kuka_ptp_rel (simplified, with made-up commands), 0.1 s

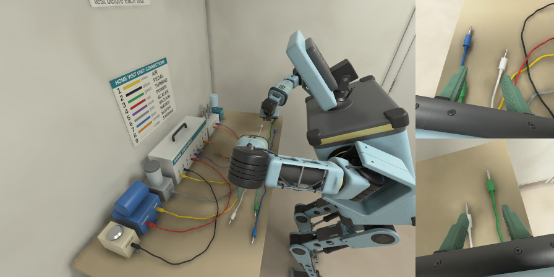R joints 146 64 -133 133 71 -106 -26, 372 -426 80, 0 -65 -76, -100 -1 0, 56. L joints 139 28 -122 127 95 -103 2, 376 252 80, 1 66 -76, 100 -1 0, 56. Torso joints 401. Base. Camera 287 768 729, 35 -75 -56, -93 -37 -9

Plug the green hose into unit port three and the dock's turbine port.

R: PTP_REL {A1 -0.17, A2 -0.51, A3 0.14, A4 -0.25, A5 0.29, A6 0.03, A7 0.19}
L: PTP_REL {A1 -0.06, A2 0.27, A3 -0.16, A4 -0.16, A5 -0.29, A6 0.11, A7 -0.41}
SET_base({forward -4.2, left -11.9, turn_left -0.02})
